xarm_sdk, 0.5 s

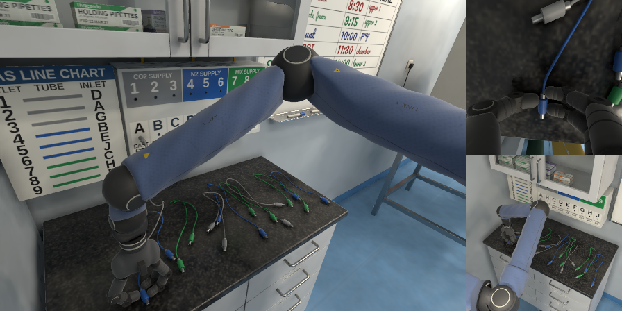R 800 63 3, -6 2 -100, -25 -97 0, 10, tips 0 -20 159, 15 10 160, -15 15 160. Base. Camera 412 258 644, 50 -73 -47, -80 -59 7
arm.set_servo_cartesian([800.2, 62.6, 2.6, -179.8, 3.6, -14.7])
arm.set_gripper_position(55)
arm.move_thumb(0.0, -20.0, 158.6)
arm.move_index(15.2, 9.6, 159.6)
arm.move_middle(-15.2, 15.2, 159.7)
base.move(0.0, 0.0, 0.0)

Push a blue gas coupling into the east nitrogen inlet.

arm.set_servo_cartesian([800.0, 62.5, 6.4, -179.7, 3.7, -14.7])
arm.set_gripper_position(0)
arm.move_thumb(0.0, 0.8, 147.1)
arm.move_index(15.2, -4.0, 151.1)
arm.move_middle(-15.2, -0.7, 151.3)
